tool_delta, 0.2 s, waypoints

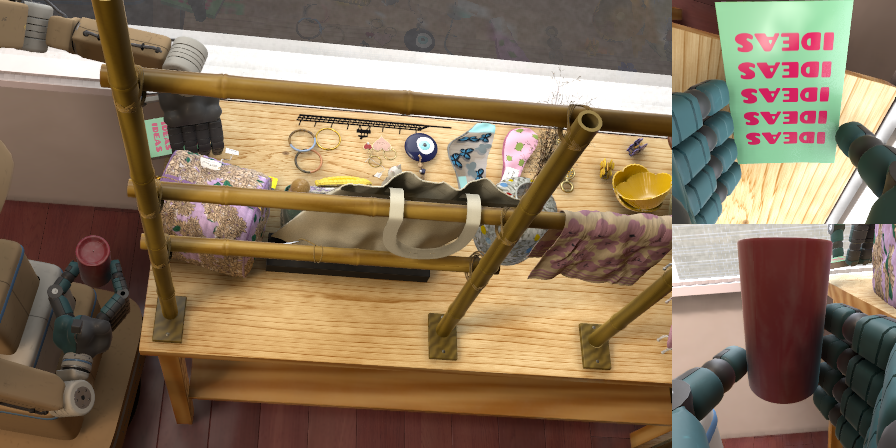R -331 1722 681, 6 -2 100, 99 8 -6, 60, tips 0 -44 180, 43 42 183, 14 42 183, -14 42 183, -43 42 183. L -142 1634 1006, 1 100 4, -24 -4 97, 92, tips 0 61 180, 43 -56 184, 14 -56 184, -14 -56 184, -43 -56 184. Camera 2448, 10 90 43, 99 -11 0

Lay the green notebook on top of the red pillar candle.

R500501505500500500485t500523495i500488498m500488498r500488498l500488498 L535497495499500481485t500491500i500504500m500504500r500504500l500504500
